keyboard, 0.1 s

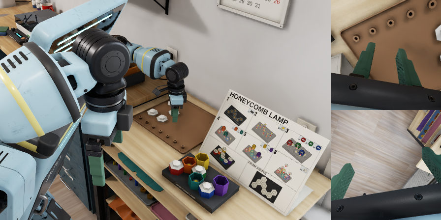R -90 428 476, 0 100 0, 15 0 99, 110. L 70 807 1164, 0 100 -1, -11 1 99, 35. Base. Camera 927, 2 55 83, 100 -4 0

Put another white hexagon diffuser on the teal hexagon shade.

L> a4 f4 w12 q4
